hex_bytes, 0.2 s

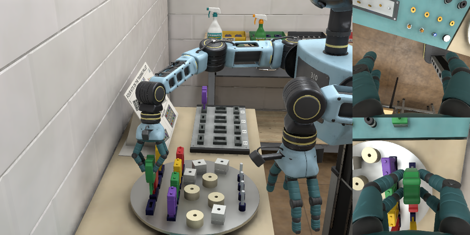R -88 662 1101, -3 97 -24, -99 0 11, 18, tips 19 -17 131, 19 18 131, -19 18 131, -19 -17 130. L 218 505 690, 0 100 0, -16 0 99, 112, tips 19 66 131, 19 -66 131, -19 -66 131, -19 66 131. Base. Camera 843, -1 42 91, 100 2 0

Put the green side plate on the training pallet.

6C968F66B7F37DA801F8A800800800800800800800800800800800800800800800800800800000800800800800800800800800800800800800800800800
